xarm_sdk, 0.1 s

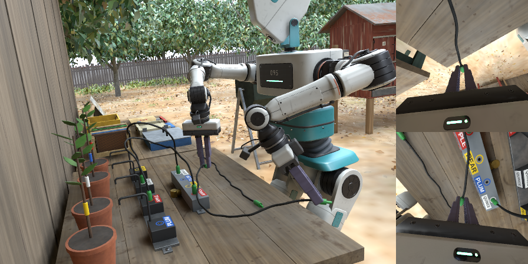R 481 9 880, -5 -6 -100, 75 -66 0, 13. L 380 453 888, -44 32 -84, -59 -81 0, 13. Base. Camera 944 1036 1266, -39 -89 -23, -91 42 -9
right.set_servo_cartesian([480.6, 9.4, 880.4, 179.9, 4.7, 48.6])
right.set_gripper_position(86)
left.set_servo_cartesian([379.6, 453.3, 888.2, -179.9, 32.8, -35.9])
left.set_gripper_position(85)
base.move(0.0, 0.0, 0.0)

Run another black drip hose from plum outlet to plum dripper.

right.set_servo_cartesian([479.2, 9.1, 915.1, 179.9, -1.4, 43.0])
right.set_gripper_position(3)
left.set_servo_cartesian([404.3, 440.5, 930.8, -180.1, 24.7, -36.5])
left.set_gripper_position(3)
base.move(0.1, 0.0, 0.0)
